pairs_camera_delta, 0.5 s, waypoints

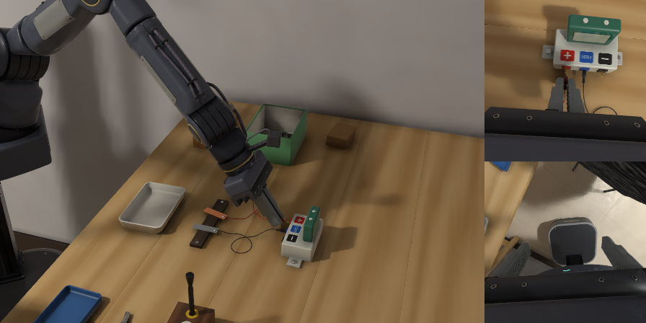R -506 -53 936, 0 85 53, -94 18 -30, 110. L 63 106 1150, 53 80 29, -32 50 -80, 5. Camera 724, 0 -85 -53

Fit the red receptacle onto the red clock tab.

R: position x=+0 y=+0 z=+0 rotation rx=+0.0 ry=+0.0 rz=-0.1 | L: position x=+6 y=+0 z=-1 rotation rx=+0.4 ry=-0.2 rz=+0.6 grip=-5
